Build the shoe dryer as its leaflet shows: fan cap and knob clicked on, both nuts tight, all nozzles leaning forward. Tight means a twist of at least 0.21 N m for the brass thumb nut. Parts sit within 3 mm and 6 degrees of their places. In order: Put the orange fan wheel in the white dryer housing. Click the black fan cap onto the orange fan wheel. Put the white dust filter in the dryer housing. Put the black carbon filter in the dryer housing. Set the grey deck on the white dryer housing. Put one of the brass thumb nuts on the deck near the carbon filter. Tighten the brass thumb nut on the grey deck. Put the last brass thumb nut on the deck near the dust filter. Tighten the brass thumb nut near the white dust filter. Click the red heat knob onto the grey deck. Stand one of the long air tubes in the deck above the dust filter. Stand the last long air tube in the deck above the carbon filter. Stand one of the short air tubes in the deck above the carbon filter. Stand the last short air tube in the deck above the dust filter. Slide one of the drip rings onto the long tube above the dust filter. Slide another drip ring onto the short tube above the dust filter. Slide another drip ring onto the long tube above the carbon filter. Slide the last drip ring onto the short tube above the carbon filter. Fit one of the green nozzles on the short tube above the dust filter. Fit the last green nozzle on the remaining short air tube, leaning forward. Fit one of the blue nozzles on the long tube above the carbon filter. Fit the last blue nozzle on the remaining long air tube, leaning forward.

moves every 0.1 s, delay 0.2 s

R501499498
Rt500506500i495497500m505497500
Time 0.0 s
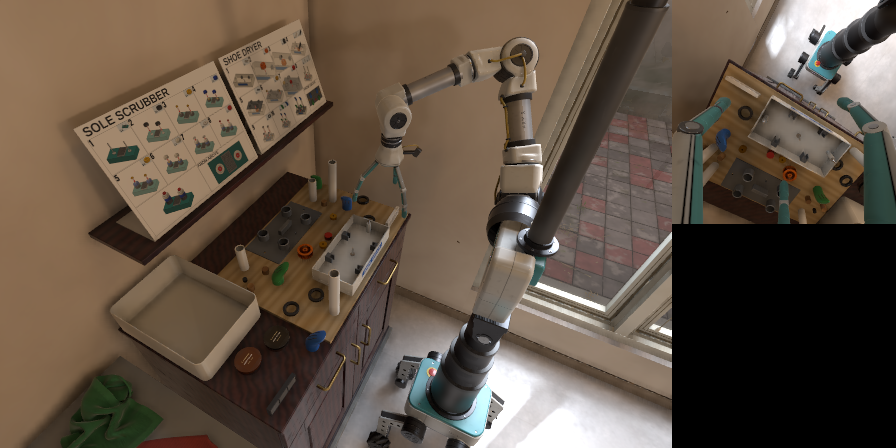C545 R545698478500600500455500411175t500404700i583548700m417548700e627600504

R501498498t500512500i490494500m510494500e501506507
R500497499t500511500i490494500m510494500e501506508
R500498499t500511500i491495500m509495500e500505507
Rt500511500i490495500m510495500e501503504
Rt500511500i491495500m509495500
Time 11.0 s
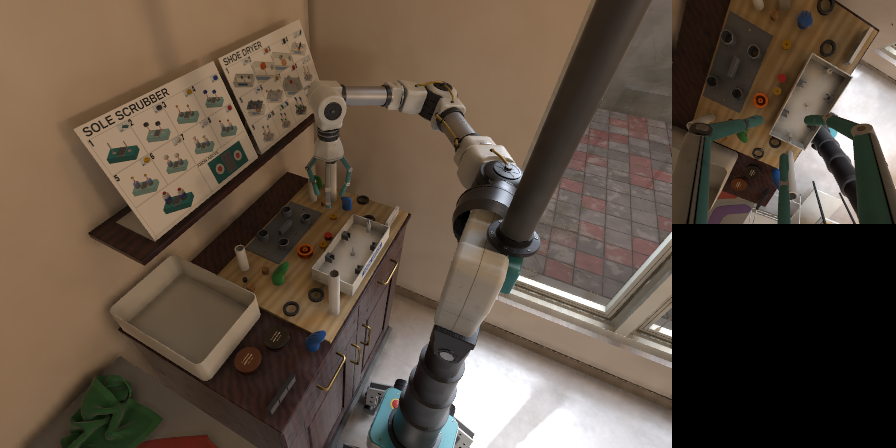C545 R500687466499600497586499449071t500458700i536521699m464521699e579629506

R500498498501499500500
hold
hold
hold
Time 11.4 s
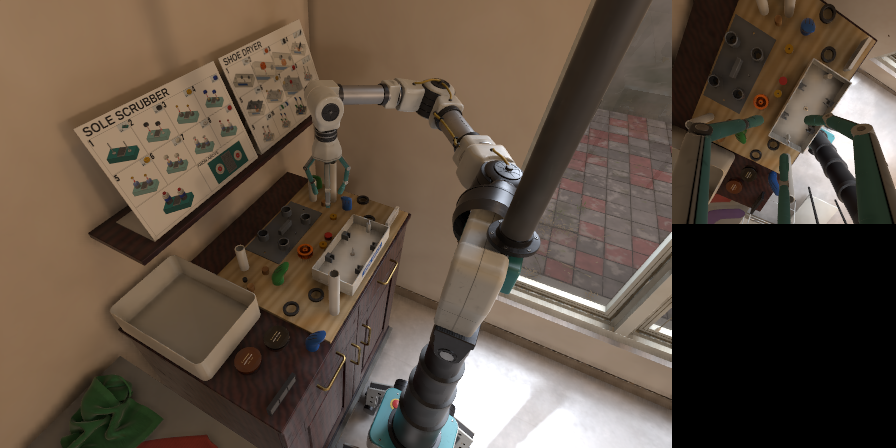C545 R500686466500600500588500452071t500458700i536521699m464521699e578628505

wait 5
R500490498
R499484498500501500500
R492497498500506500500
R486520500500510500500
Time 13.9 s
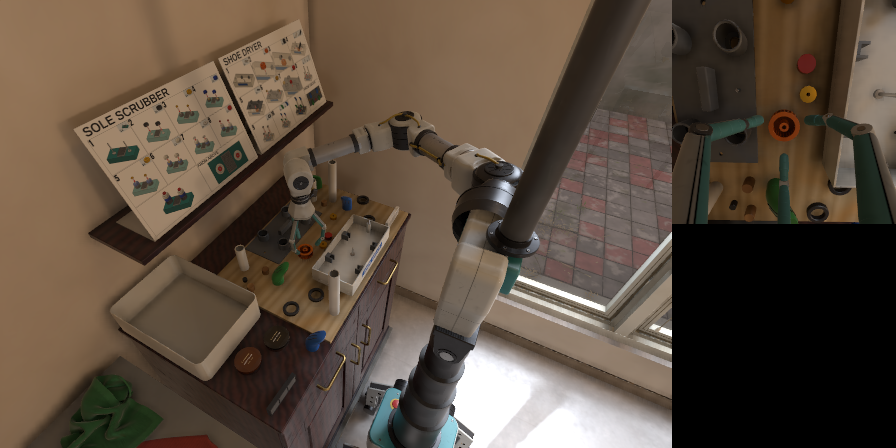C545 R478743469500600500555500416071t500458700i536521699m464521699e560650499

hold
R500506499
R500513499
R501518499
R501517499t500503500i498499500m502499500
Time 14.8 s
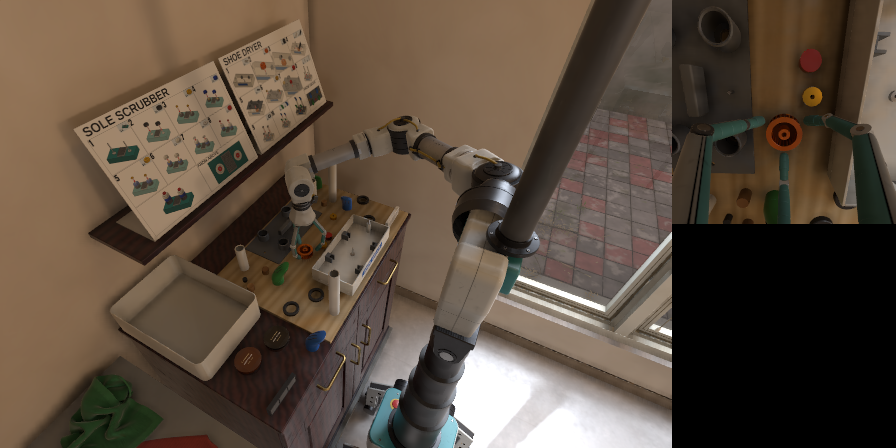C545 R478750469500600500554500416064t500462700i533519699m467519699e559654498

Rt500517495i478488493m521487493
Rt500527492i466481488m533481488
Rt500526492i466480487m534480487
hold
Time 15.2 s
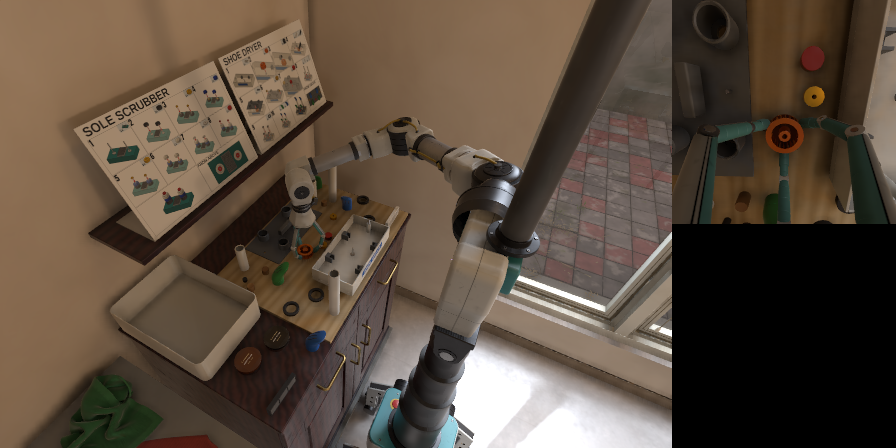C545 R478751469500600500555500416049t500471699i527516699m473516699e559654498

hold
R501490499
R503480498
R511466498
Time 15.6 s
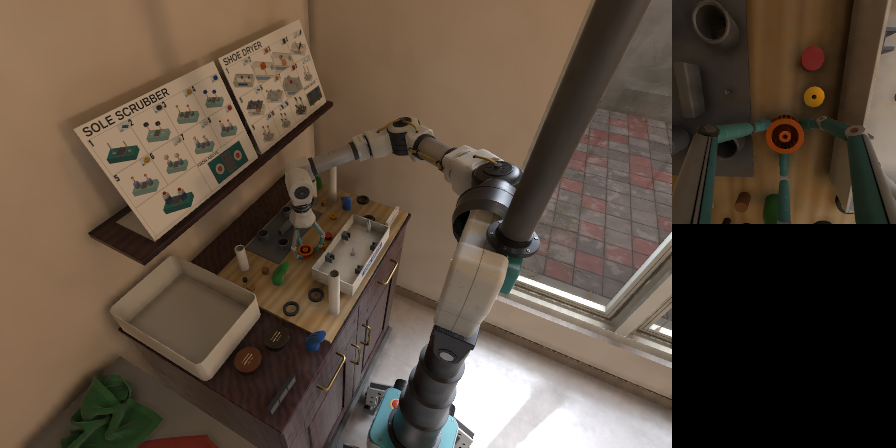C545 R478751469500600500555500416048t500471698i527516699m473516699e559654498

R522458497
R536456497e534478515
R548461495e541480515
R558473492m535481487e548485514
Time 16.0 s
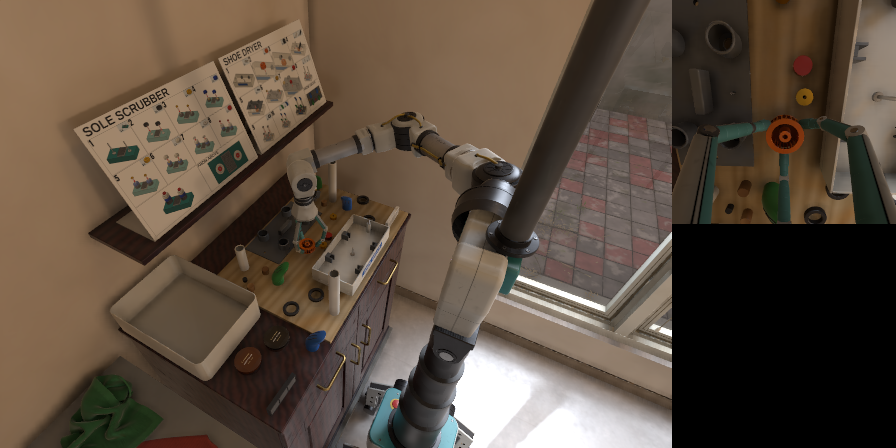C545 R482742468499600500554500416048t500471698i527516699m473516699e563650501

R562484490e552490512
R561493490
R555499491
R544506492
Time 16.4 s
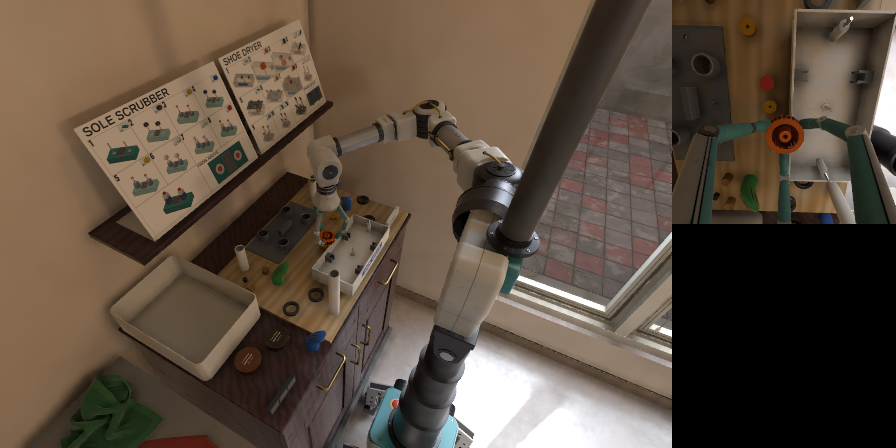C545 R504731466499600500554501416048t500472698i527516699m473516699e584643507

R533510493
R520511495
R510510497
R503507498
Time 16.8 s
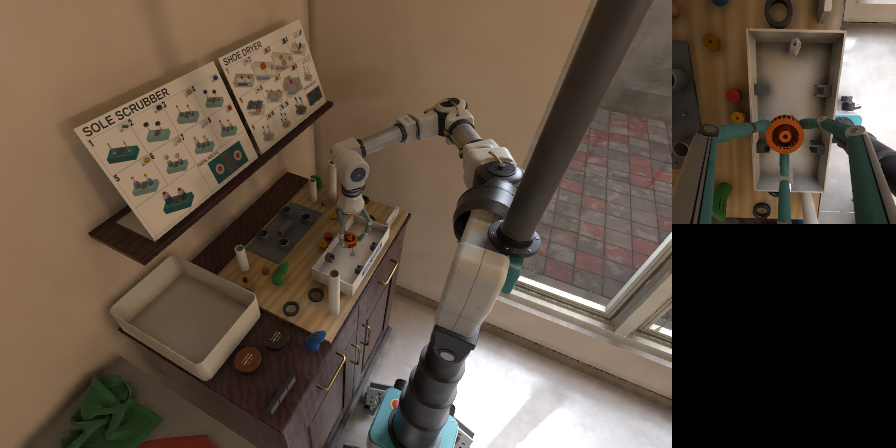C545 R518733464499600500555501416048t500472698i527516699m473516699e594644507

R500504498
hold
hold
hold
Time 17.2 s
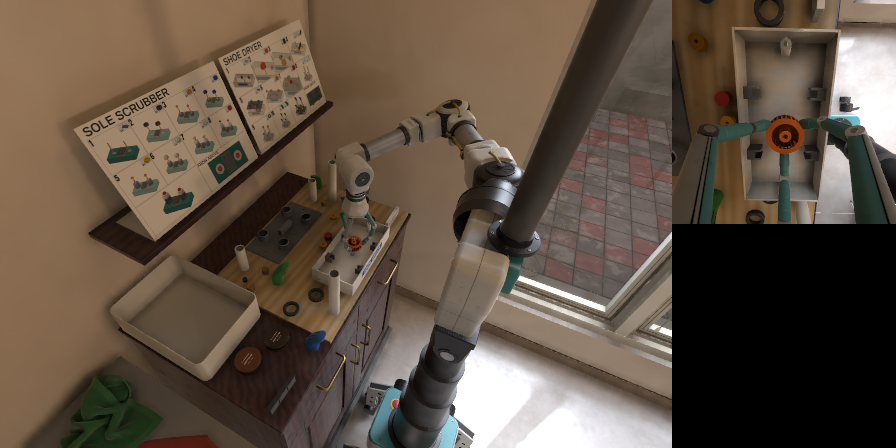C545 R521736464500600500555500416048t500472698i527516699m473516699e595645507

hold
R499501499501500499500
R499503499
R499505499501500499500
R500505499
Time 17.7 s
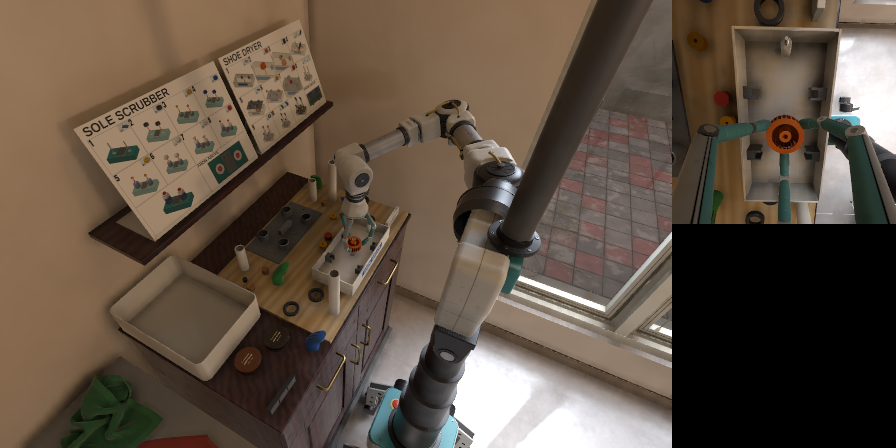C545 R520737464501600501555500416048t500472698i527516699m473516699e594645507

R500505498
R500505498
R500506498
R500506499
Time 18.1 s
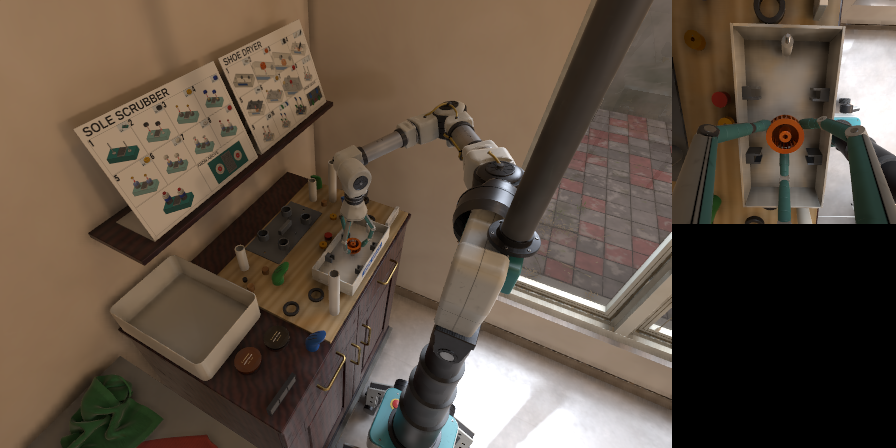C545 R520739464501600501555500416048t500472698i527516699m473516699e593646507

R501505499
R501505499
R500505498
R500506498
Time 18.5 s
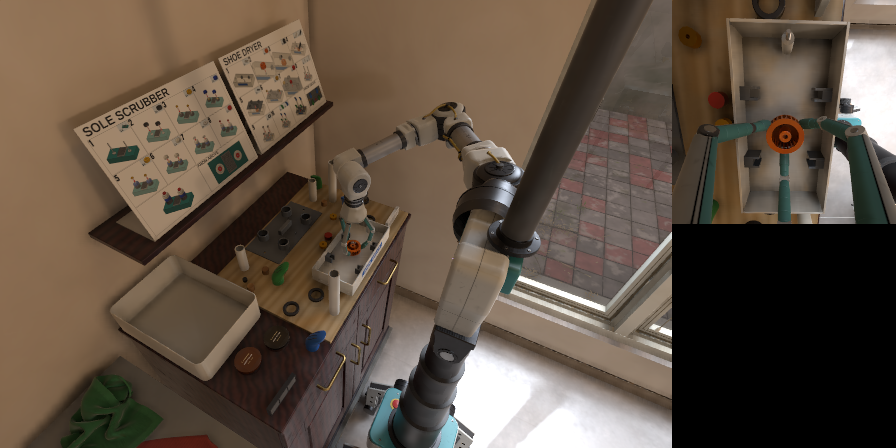C545 R520741464501600501555500416048t500472698i527516699m473516699e593647507

R500506498
R501506499
R501505499t500523494i466479487m535481487
R501505499
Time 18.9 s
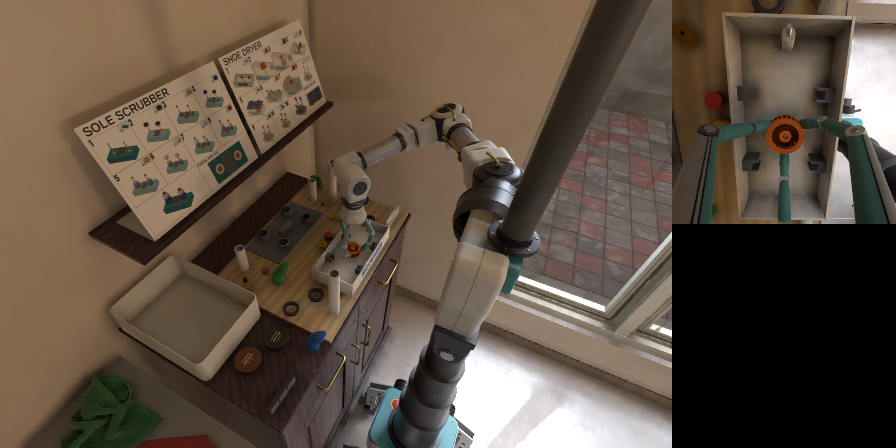C545 R520744464501600501554500416048t500472698i527516699m473516699e592648507

R500505498
R500505498
R500503499
R500499499
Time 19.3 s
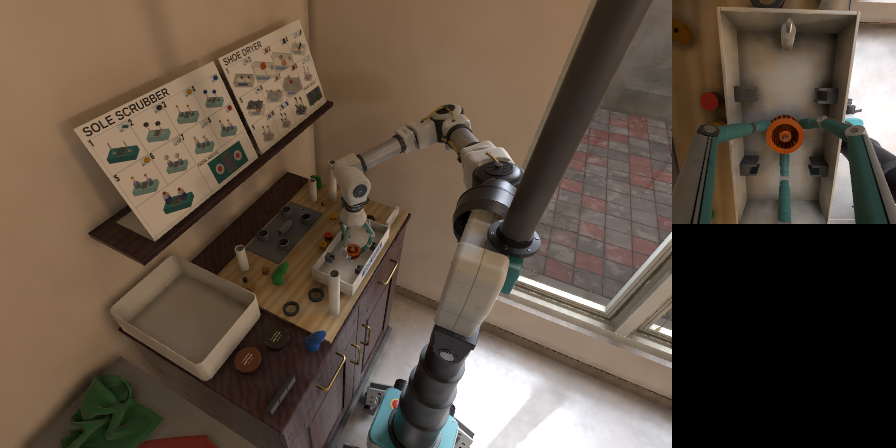C545 R520746464501600501555500416048t500471698i527516699m474516699e592649507

Ri465481486m534481487
R500499498
hold
hold
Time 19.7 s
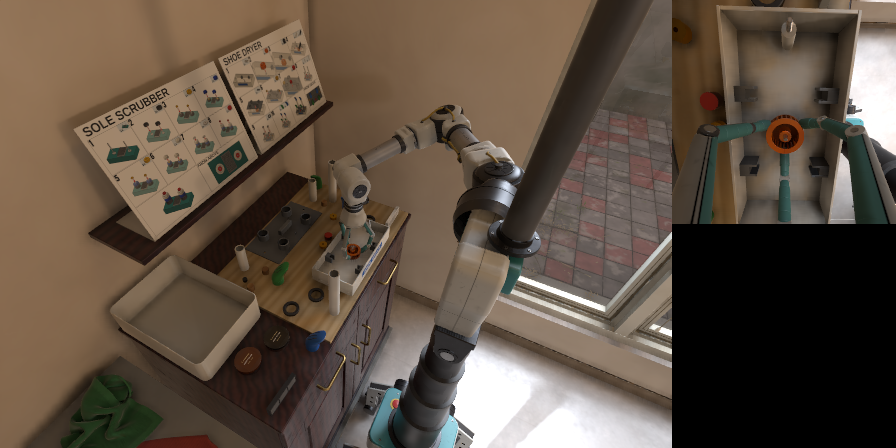C545 R520746464501600501555500416048t500471698i527516699m474516699e592649507

hold
Rt500521495i468482489m531483489
R500500498t500510498i485492496m514492496
Rt500500499i500500501m500500501
Rt500499500i501501500m499501500
Rt500499500i501501500m499501500
R501500499t500499500i501501499m499501499
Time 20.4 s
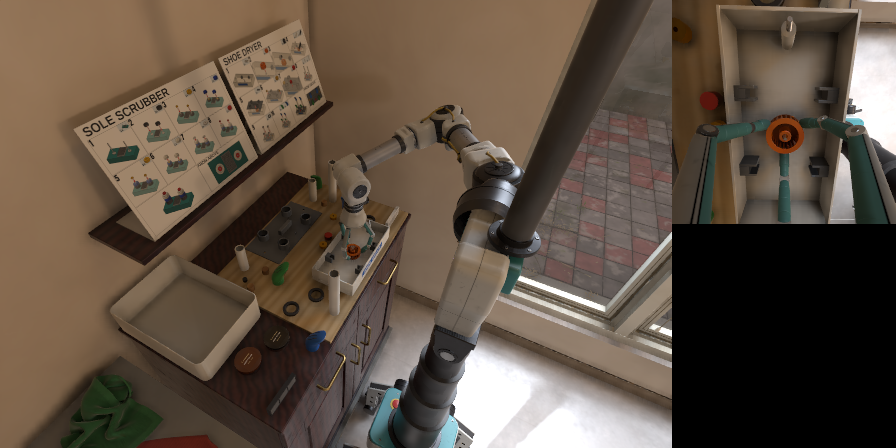C545 R520746464501600501555500416051t500470698i529517699m472517699e592649507

Rt500497500i502501500m497502500
Rt500497500i503501500
Rt500496500i502501500
R500492498t500497500m498500500
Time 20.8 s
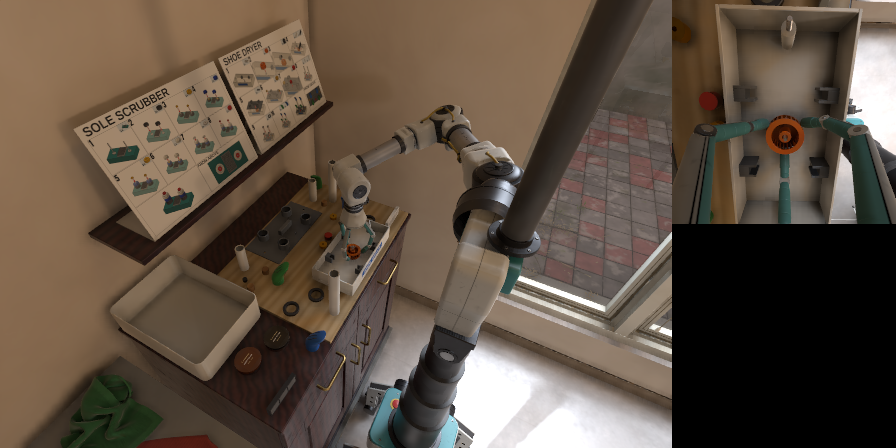C545 R520746464501600501555500416056t500467698i531518699m470519699e592649507

R500483498t500497501i501500500
R493473496501499501500
R485468493501497502500t500500501i500500501m500500501
R468469487502494503500t500506500i495497500m505497500
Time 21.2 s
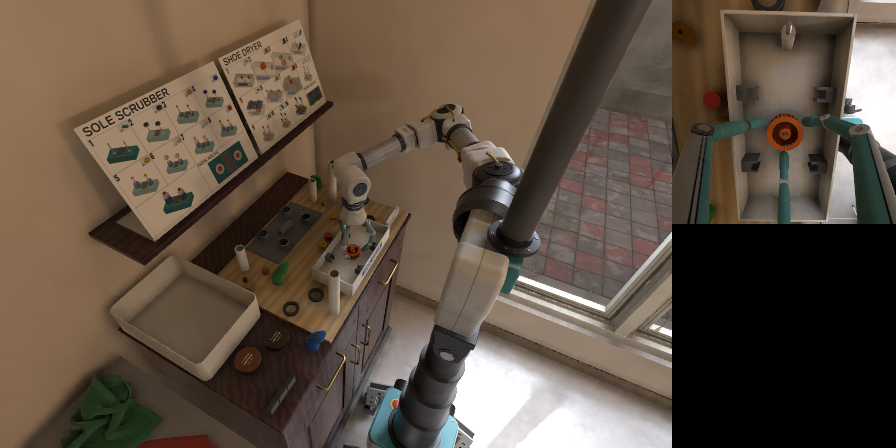C545 R520743464501600501555500416062t500463699i532519699m468519699e592648507

R453474482503491504500t500512500i490494500m510494500
R441479478503489506500t500512500i490494500m510494500
R437483477503489506500t500504499i495497499m505497499e447495489
R437485477504489507500t500501500i499500500m500500501
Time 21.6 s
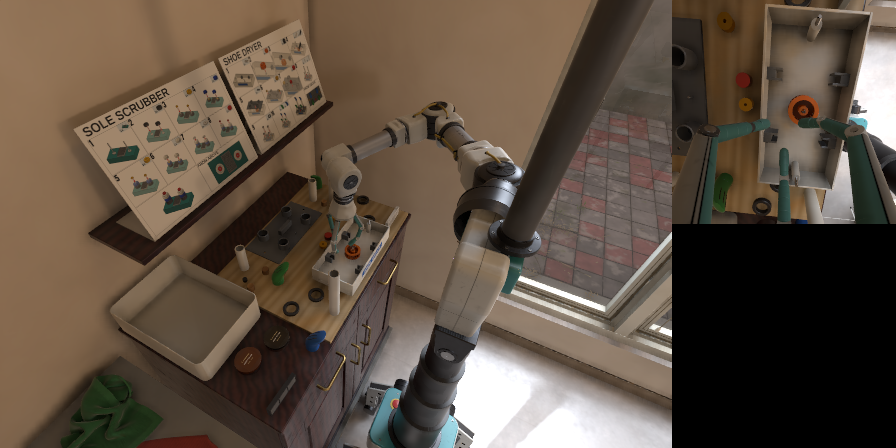C545 R507733459496600503561505421045t500472699i525514699m475515699e584646506

R437487477504488507500t500502500i498499500m502499500
R436491478505488507500t500513497i485492496m515491496
R436494478505488506500t500500501i500500501m501500500
R436499478506488506500t500497501i503502501m497502501
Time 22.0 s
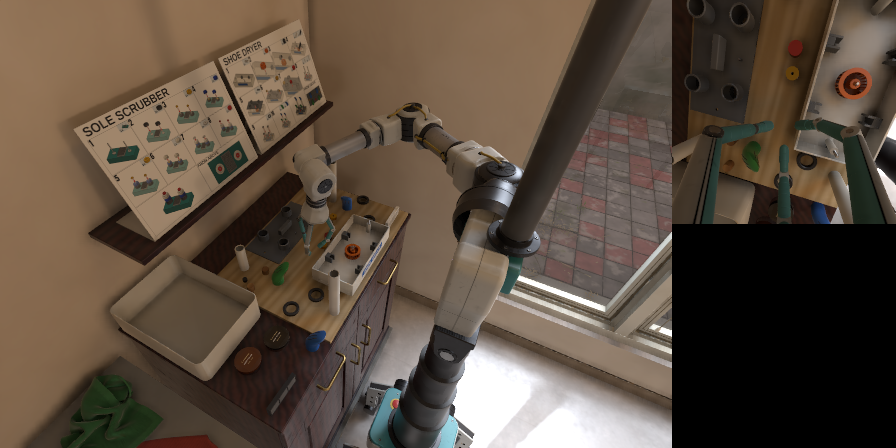C545 R483728452488599507571513431035t500477699i521512699m479512699e564644501

R436505478506488506500
R438513477506488507500
R440519476506489507500e459509468
R445524479506490506500e463510468
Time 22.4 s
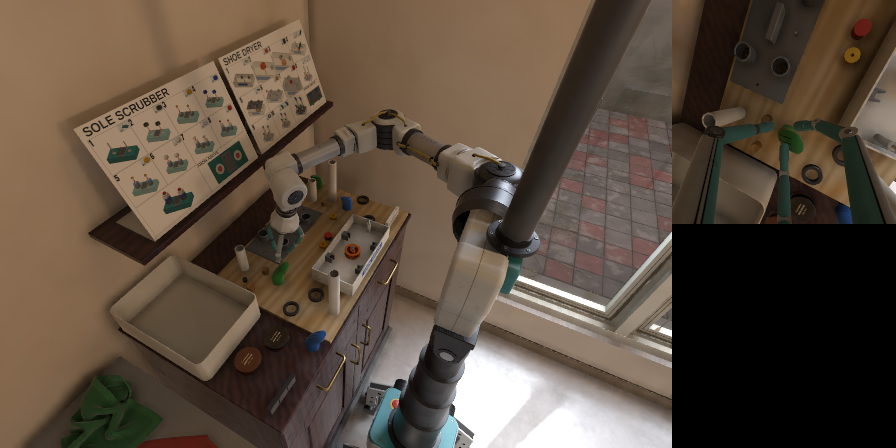C545 R456729444479597511581523446034t500477699i520512699m480512699e541646489

R448525484506492506500
R456524491504494505500
R464521498503497504500
R476518502501499503500
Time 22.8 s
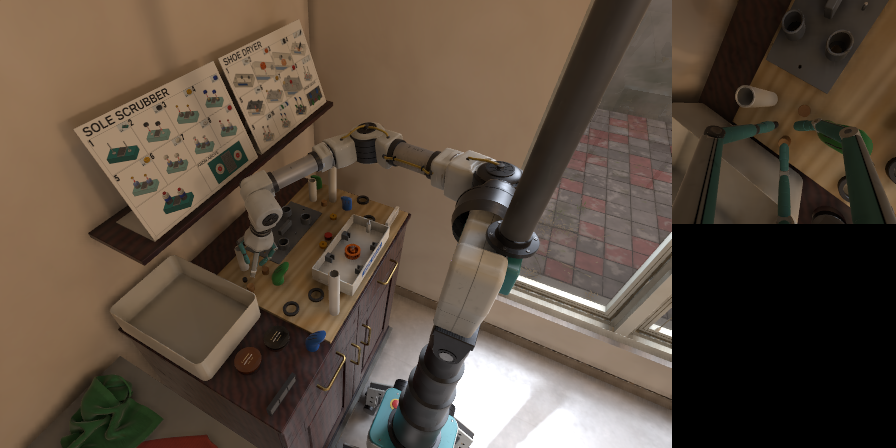C545 R438737438473595515584531456034t500477699i520512699m480512699e530648479

R486514503
R494509502
hold
R500500498
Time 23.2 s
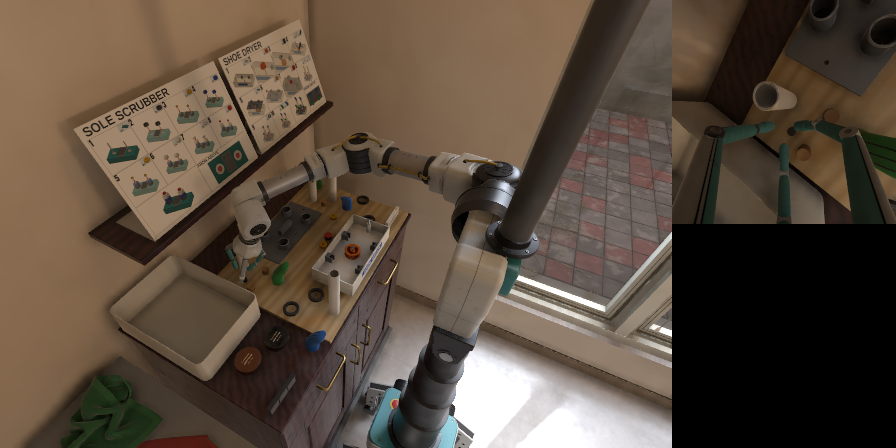C545 R429744439470594516584534457034t500477699i520512699m480512699e525653472

hold
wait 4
R501498500
hold
hold
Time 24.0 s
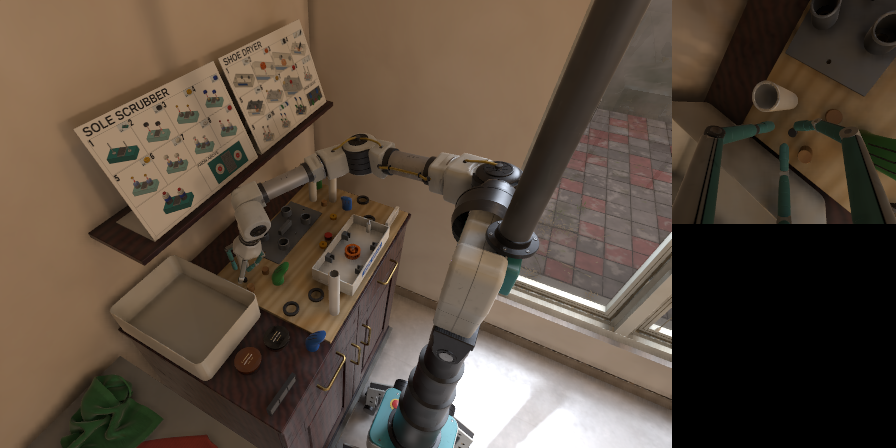C545 R429744439470594515584534457034t500477699i520512699m480512699e525654473

hold
R500505497
R500511497
R501515497
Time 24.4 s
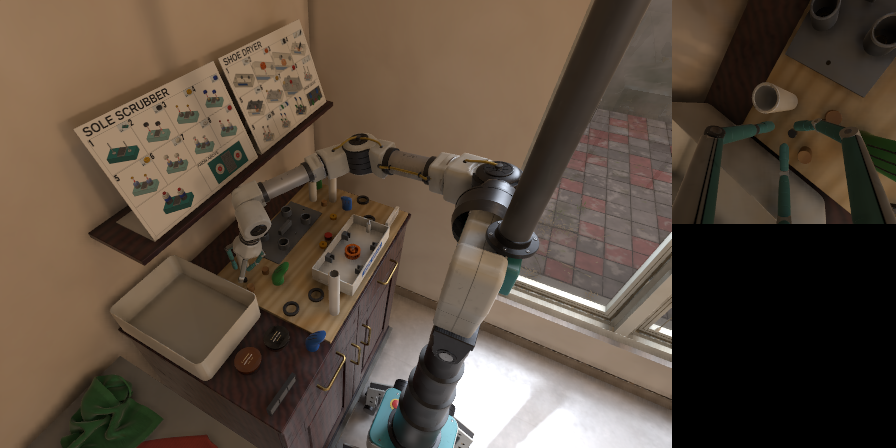C545 R429745439470594515584534457034t500477699i520512699m480512699e525654473

R501515498t500502500i498499500m502499500
R501513499t500508500i494496500m506496500
R501510499t500501500i499499500m501499500
Rt500505498i493496498m507496498
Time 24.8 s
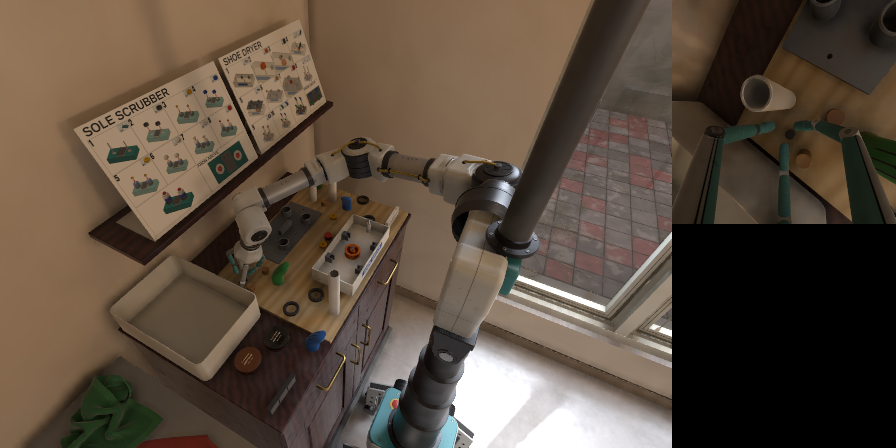C545 R429750439470594515584534457031t500478699i519511699m481511699e524656471

Rt500502500i499499500m501499500
Rt500503501i497499501m503498501
Rt500502501i498499501m502499501
Rt500503500i497498500
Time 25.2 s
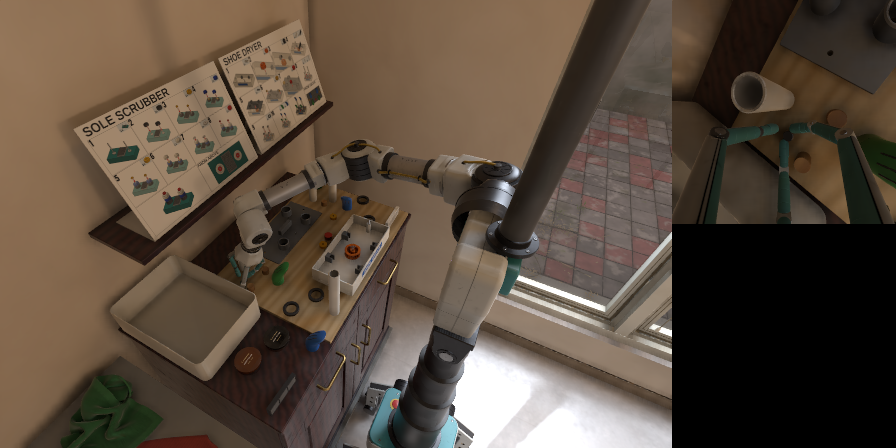C545 R429752439470594515584534457020t500484699i515508699m486508699e524658471

Rt500506498i493496497m507496497
Rt500511496i486492494m514492494
Rt500514494i480490491m520489491
Rt500510496
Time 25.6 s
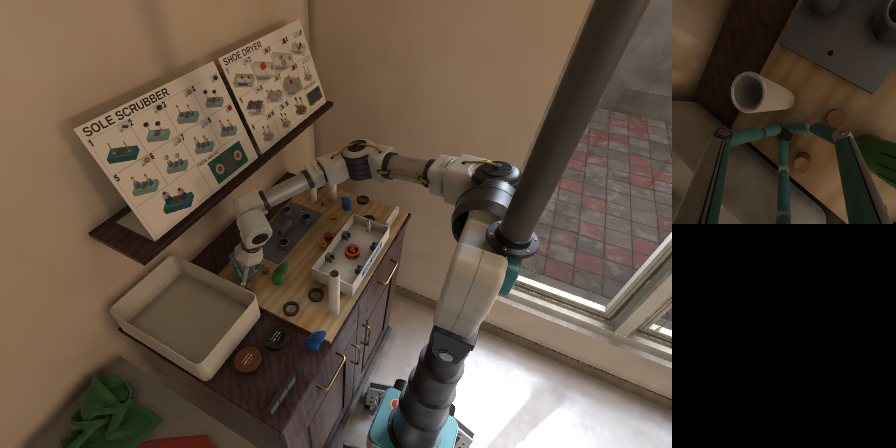C545 R429752439470594515584534457010t500491697i512505698m488505698e524658471

R500497499t500508497
R502489499t500506498m519493493
R505478499500499501500
R518466501m520493493
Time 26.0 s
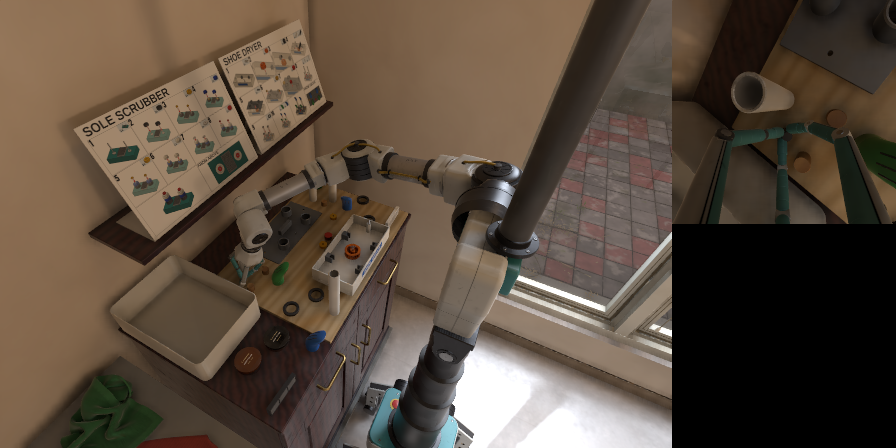C545 R429751439470594515584534457008t500494696i512504698m489503698e524658471

R532461505
R546466517i480493493m520494492
R554475528500500499500
R558486537499500499500
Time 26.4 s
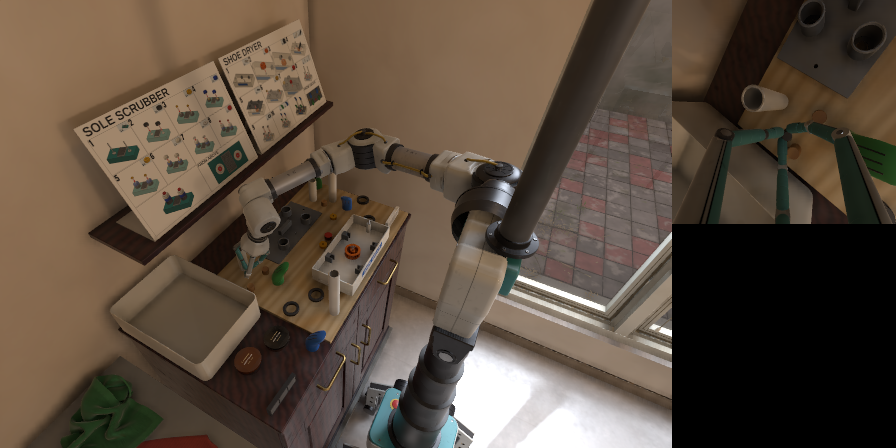C545 R438739441468594515584535458008t500493696i512504698m489503698e532650481

R559494539i480493492e556492539
R558505530e553496532
R554515518500501499500
R542524504m521495492
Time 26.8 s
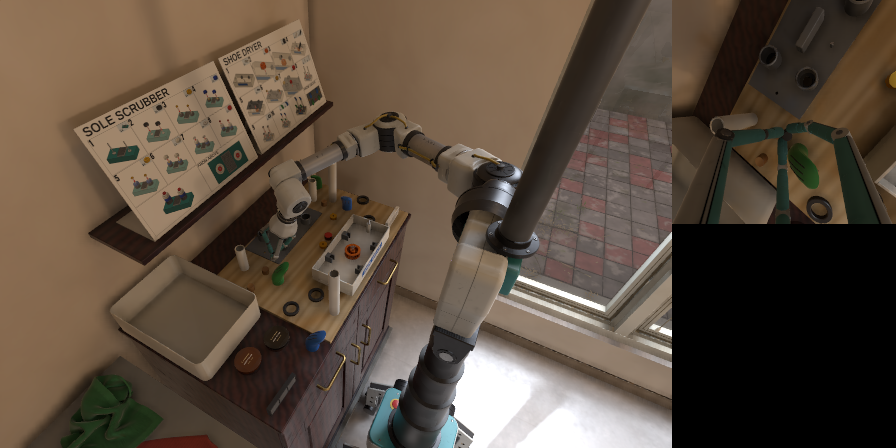C545 R457736454468594514584535458008t500493696i512504698m489504698e547647493

R529528496501501499500
R516524493i479494492
R507517495501500499500
R502509497
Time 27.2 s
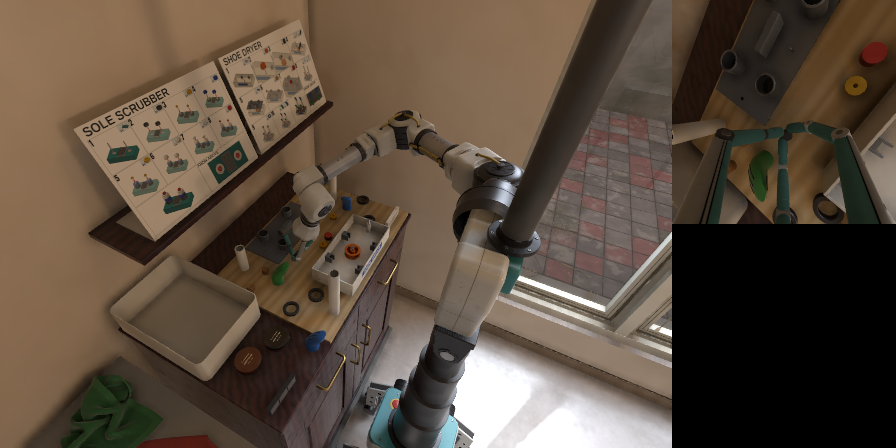C545 R472745456469594515584535457007t500494696i512504698m489504698e559650499

R501504498
Rt500505499
hold
hold
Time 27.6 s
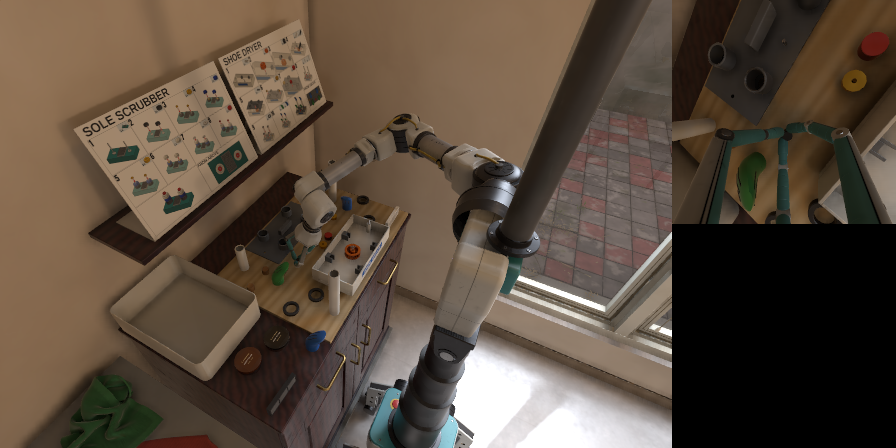C545 R472748455470594516584534457007t500494696i512504698m489504698e559652498

R501500499i480496492m520495492
R501502499t500504499i481497493m518496493
R501504499t500502499i482498494m517497494
R500505498i483497494m517497494
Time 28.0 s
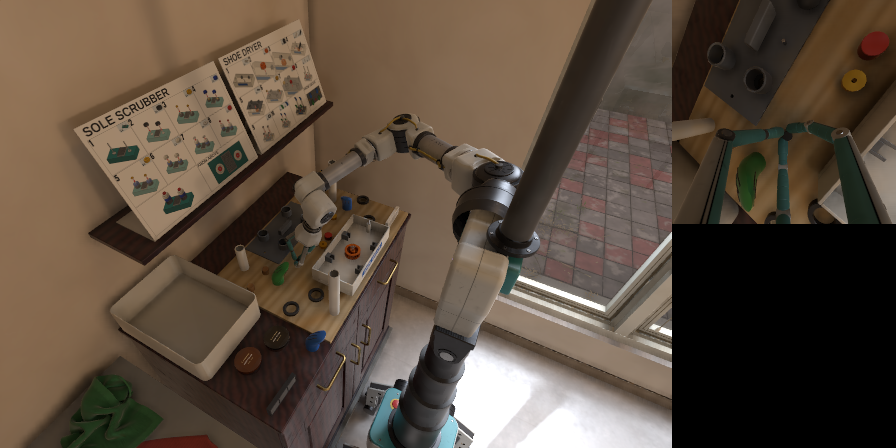C545 R472748455470594515584534457008t500494697i512505698m489504698e559652498

R500505498t500501500i484497495m516497495
R500505498t500502499i482496493m518496493
R501505499t500504498i480495492m520496492
R501505499t500504499i482496493m519496493
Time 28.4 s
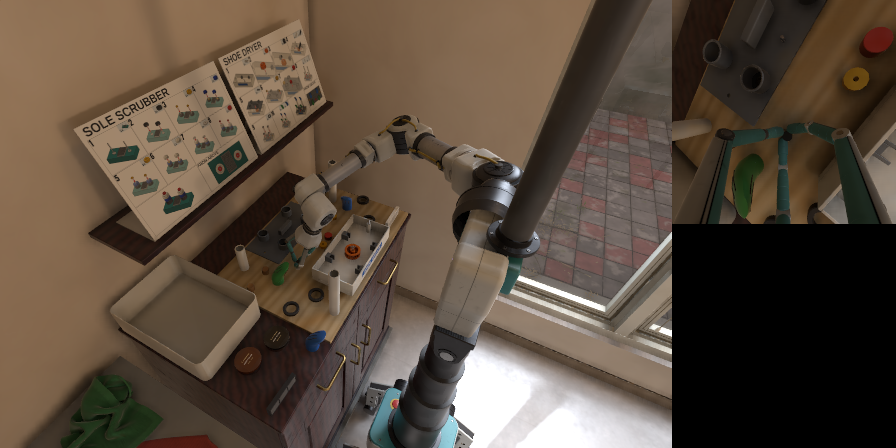C545 R472750455470594515584534457009t500493697i512505698m489505698e559653498

R501505499t500504499i480495492m521495492
R500505498t500505499i479494492m522495492
R501505498i480495492m521496492
R501498498t500505498i480496493
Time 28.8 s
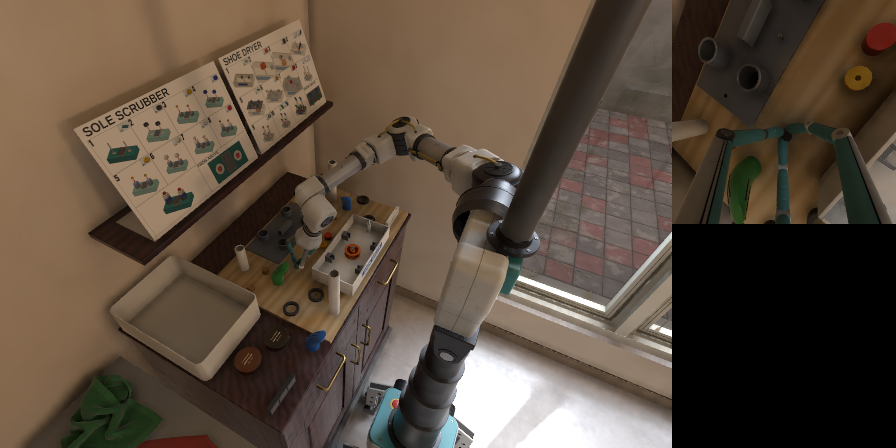C545 R472752456469594516584534457008t500493697i511504698m489504698e559654498

R501497499
Rm520497493
hold
hold
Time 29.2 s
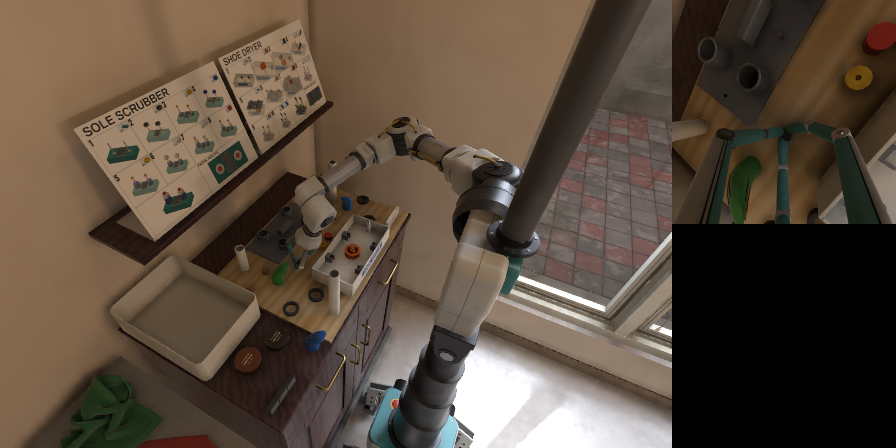C545 R472752455470594515584534457008t500493697i512504698m489504698e559654498

hold
Rt500502499i490498497m510498497
Rt500499500i500500501m501500500
Ri501500500m499500500
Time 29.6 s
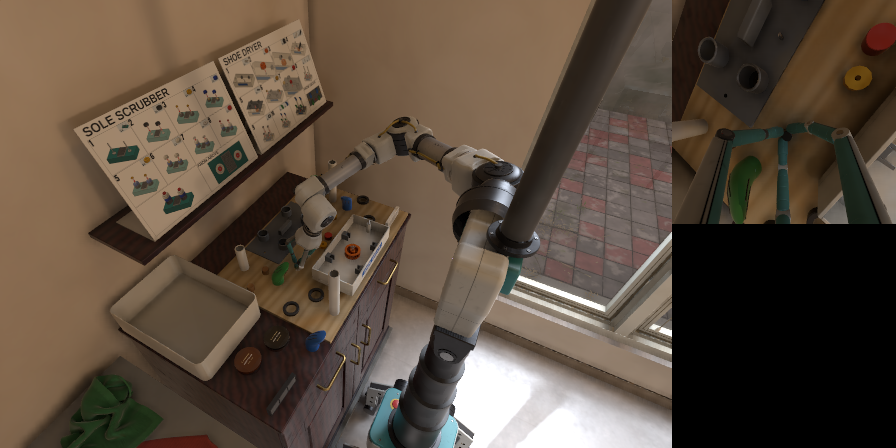C545 R472752455470594515584534457008t500493697i512504698m489504698e559654498

Rt500499500i501501500m499501500
Rt500498500i501501499m499501500
Rt500497500i502502500m498502500
Rt500490501i506505500m494505500
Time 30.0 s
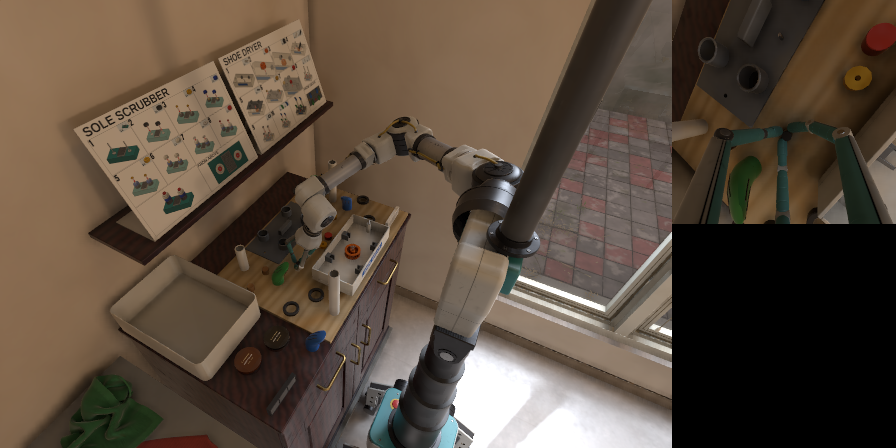C545 R472752456470594516584534457013t500490697i514505698m486505698e559654498

Rt500489502i506505501m494505501
Rt500492502i504505501m495505501
Rt500496501i503504501m496505501
R501500498i503504501m496505501
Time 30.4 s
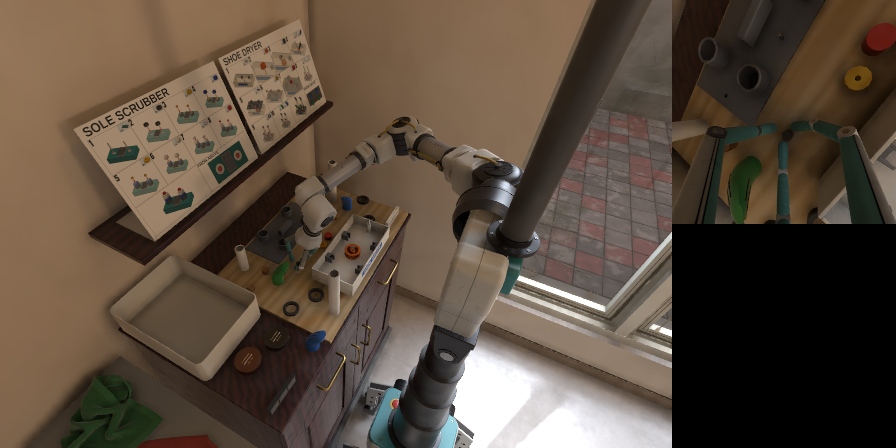C545 R472752456470594516584534457028t500479699i518509698m482509698e559654498

Ri504505502m496505502
Rt500499500m496505502
Ri504505502m495505502
Ri504505502m495505502
Ri504505502
R501496498m495505502
R501488498i505506502m494505502
R501476499499500497500i500501500m500501500
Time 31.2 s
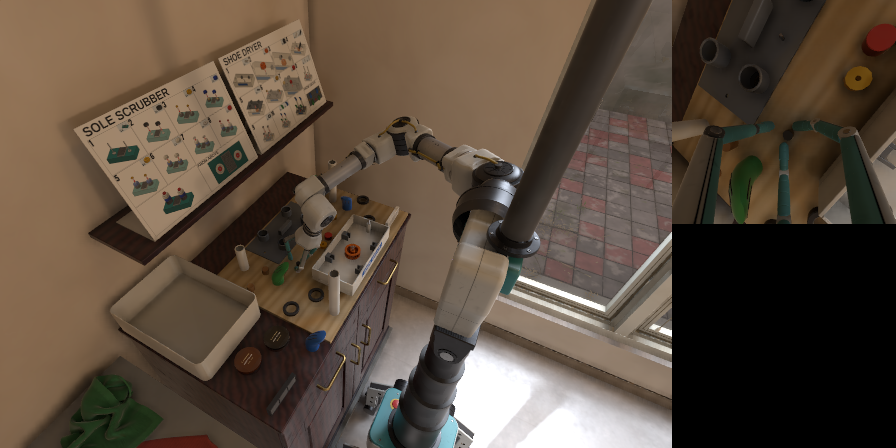C545 R472752455469594516584534457032t500476699i519510699m481511699e559654498

R499463500496500492500t500505499i491493497m509493497
R499463500493500486500t500511497i483489494m517489494
R498475499491500482500t500502500i498498500m502498500
R498491499490500481500t500502500i498498500m502499500
